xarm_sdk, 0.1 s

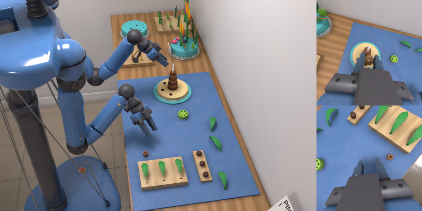R 386 -274 907, 32 -49 -81, -83 -56 1, 37. L 593 28 1043, 65 -16 -75, -22 -98 1, 28. Base. Camera -82 -1389 2193, 30 67 -68, 91 -41 0
right.set_servo_cartesian([386.0, -274.1, 906.9, 179.5, -35.7, -56.0])
right.set_gripper_position(336)
left.set_servo_cartesian([592.9, 27.7, 1043.0, 179.2, -41.8, -12.3])
left.set_gripper_position(255)
base.move(0.0, 0.0, 0.0)

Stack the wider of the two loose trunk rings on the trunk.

right.set_servo_cartesian([347.9, -316.6, 895.2, 179.3, -39.6, -67.8])
left.set_servo_cartesian([624.2, 23.7, 1054.7, 179.2, -41.8, -13.3])
left.set_gripper_position(220)
base.move(0.1, 0.0, 0.0)
